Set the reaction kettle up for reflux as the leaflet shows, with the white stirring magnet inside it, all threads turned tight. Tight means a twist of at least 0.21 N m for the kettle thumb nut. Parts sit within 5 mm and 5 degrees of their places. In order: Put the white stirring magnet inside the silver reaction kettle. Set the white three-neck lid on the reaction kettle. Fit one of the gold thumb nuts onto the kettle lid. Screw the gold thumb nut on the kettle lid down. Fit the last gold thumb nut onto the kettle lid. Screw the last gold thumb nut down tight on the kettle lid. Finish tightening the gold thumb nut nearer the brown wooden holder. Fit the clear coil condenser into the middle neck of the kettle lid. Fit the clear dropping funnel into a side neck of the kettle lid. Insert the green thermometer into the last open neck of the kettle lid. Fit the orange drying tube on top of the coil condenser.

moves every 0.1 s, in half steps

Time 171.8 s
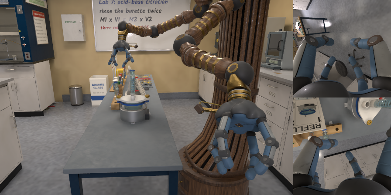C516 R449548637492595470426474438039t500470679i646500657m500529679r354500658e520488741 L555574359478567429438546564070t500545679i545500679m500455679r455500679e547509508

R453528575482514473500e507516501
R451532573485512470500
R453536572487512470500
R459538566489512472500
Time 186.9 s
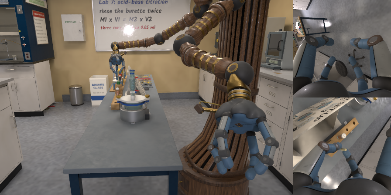C516 R438571695514575435402500479010t500486679i646500658m500515679r354500657e532503747 L555574359477567429438546564070t500545679i545500679m500455679r455500679e547509508

Rt500506500m500495500
Rt500506500m500495500
Rt500502498m500497498
Rt500505496i497500503m500491494r503500503
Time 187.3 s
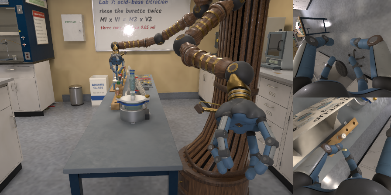C516 R438571695514575435402500479003t500490680i646500658m500512680r354500658e532503747 L555574359477567429438546564070t500545679i545500679m500455679r455500679e547509508

Rt500508494i493500506m500486491r507500506
Rt500509495i493500506m500486492r507500506
R503496503t500509495i492500506r508500506
R503486503i492500506r508500506
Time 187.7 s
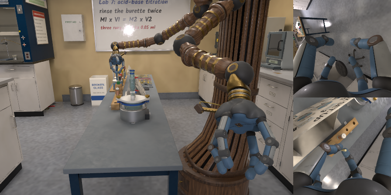C516 R438570695514575435402500479001t500490679i637500665m500511678r363500665e532503747 L555574359478567429438547564070t500545679i545500679m500455679r455500679e547509508

R503474500i492500506r508500506
R503458500i492500505r508500505
R503440503i492500505r508500505
R503422503i492500505r507500504e491468517
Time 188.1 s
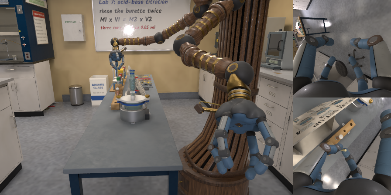C516 R438560695514575435402500479001t500490679i627500671m500511678r373500671e533501749 L555574359477567429438547564070t500545679i545500679m500455679r455500679e547509508

R503410500i492500505r508500504e490462518
R503402497e489462514
R503400494i497500501r506500503e487464510
R504406479r506500503e486466506
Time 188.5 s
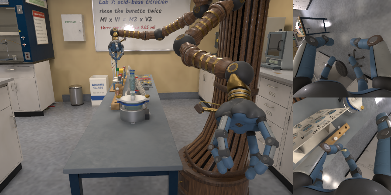C516 R438539693513575435402500479001t500490679i620500675m500511678r380500675e532493755 L555574359478567429438547564070t500545679i545500679m500455679r455500679e547509508

R509420458i499500500e484474498
R512442432i497500501e479486487
R513460414i496500502e480498480
R513476403e479504473
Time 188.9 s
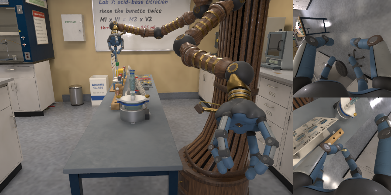C516 R440527677514575435402500479001t500490679i617500676m500511678r384500677e530490754 L556574359478567429438547564070t500545679i545500679m500455679r455500679e547509508

R515486398e478506469
R518492398e478510466
R520492401e479512464
R525492400e479510464
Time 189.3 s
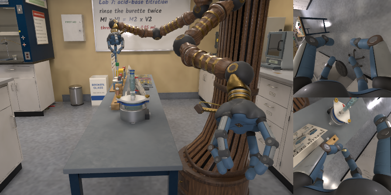C516 R444526654514575435402500479001t500490679i616500677m500511678r384500677e526492748 L555574359478567429438547564070t500545679i545500679m500455679r455500679e547509508

R529492401e480508466
R535494404e485512467
R540496407e486512469
R547498411e487514470
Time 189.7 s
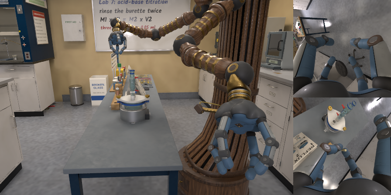C516 R450525635514575435402500479001t500490679i616500677m500511678r384500677e523494742 L555574359478567429438546564070t500545679i545500679m500455679r455500679e547509508

R553498411e487516467
R556498414e489514469
R557498416e489512469
R557502418e489514466
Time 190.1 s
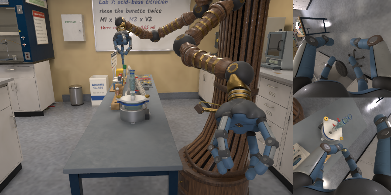C516 R463525613514575435402500479001t500490679i616500677m500511678r384500677e521497736 L555574359478567429438546564070t500545679i545500679m500455679r455500679e547509508

R556508420e488514465
R549510427
R543514435
R537514449
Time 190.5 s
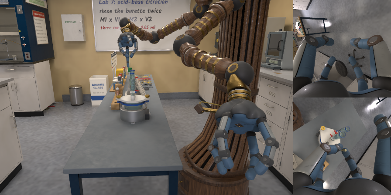C516 R473528597514575435402500479001t500490679i616500677m500511678r384500677e519500729 L555574359478567429438546564070t500545679i545500679m500455679r455500679e547509508

R530512459
R520506475
R514504486
R507502496
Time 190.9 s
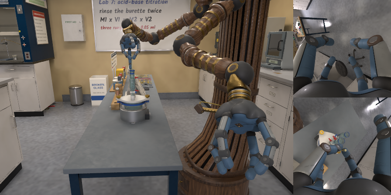C516 R477530591514575435402500479001t500490679i616500677m500511678r384500677e518502725 L555574359477567429438546564070t500545679i545500679m500455679r455500679e547509509

hold
hold
hold
hold
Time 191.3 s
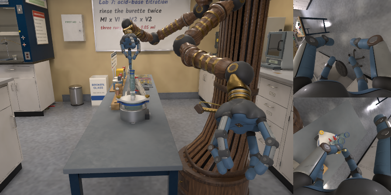C516 R477530591514575435402500479001t500490679i616500677m500511678r384500677e518502725 L555574359477567429438546564070t500545679i545500679m500455679r455500679e547509508

hold
R501498504
Re496492499
hold
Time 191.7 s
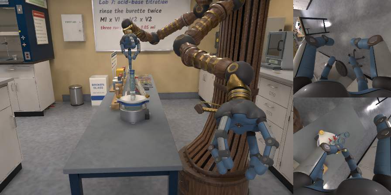C516 R476530591514575435402500479001t500490679i616500677m500511678r384500677e518502725 L555574359477567429438546564070t500545679i545500679m500455679r455500679e547509508

hold
hold
R504518501
R506540500
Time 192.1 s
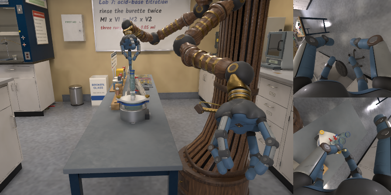C516 R477533591514575435402500479001t500490679i616500677m500511678r384500677e519502725 L555574359477567429438546564070t500545679i545500679m500455679r455500679e547509508

R504554501
R501560501e513526493
R503562503e511524492
R501558504e511524492
